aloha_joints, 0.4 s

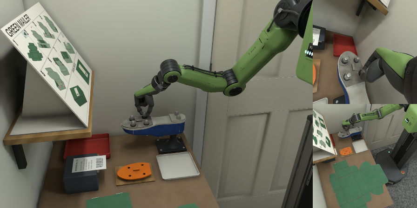R joints 13 27 102 -88 47, 520 -378 941, 1 0 -100, 68 -73 0, 5, tips 15 32 124, 16 59 125, 6 44 68, -10 40 60. Torso joints 794. Base. Camera 775 568 1494, -27 -84 -46, -95 31 0
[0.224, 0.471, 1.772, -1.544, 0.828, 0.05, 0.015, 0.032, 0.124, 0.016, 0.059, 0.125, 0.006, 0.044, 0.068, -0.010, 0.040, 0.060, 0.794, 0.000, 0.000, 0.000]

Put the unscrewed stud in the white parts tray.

[0.230, 0.473, 1.780, -1.562, 0.832, 0.00, 0.016, 0.042, 0.121, 0.017, 0.048, 0.121, 0.006, 0.044, 0.064, -0.010, 0.041, 0.057, 0.794, 0.000, 0.000, 0.000]
